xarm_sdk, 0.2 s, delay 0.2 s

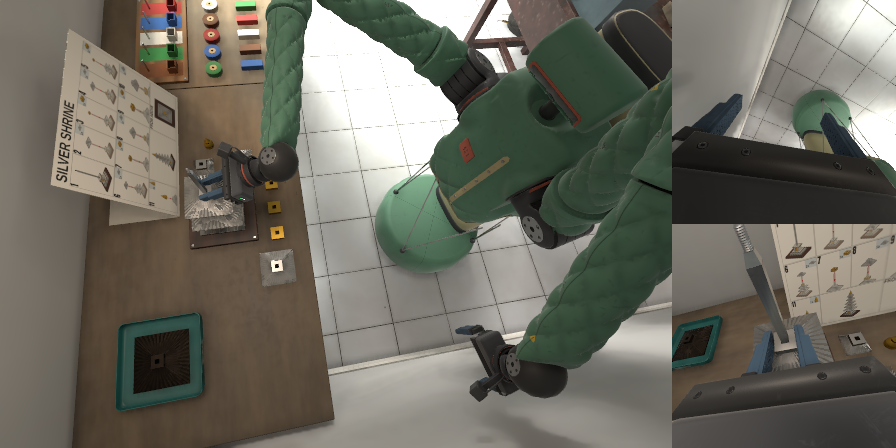R 896 -144 182, 87 -19 -46, -22 -97 -1, 29. L 440 455 130, 0 0 -100, 0 -100 0, 110. Base. Camera 772 230 880, -19 -25 -95, -92 38 9
right.set_servo_cartesian([896.1, -144.1, 181.6, -179.1, -62.7, -13.6])
right.set_gripper_position(224)
left.set_servo_cartesian([439.8, 454.8, 130.2, -179.9, 0.1, -0.1])
left.set_gripper_position(850)
base.move(0.0, 0.0, 0.0)

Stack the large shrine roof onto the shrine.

right.set_servo_cartesian([895.1, -143.9, 153.1, -179.1, -62.7, -13.7])
right.set_gripper_position(3)
left.set_servo_cartesian([439.8, 454.9, 130.5, -179.9, 0.1, -0.1])
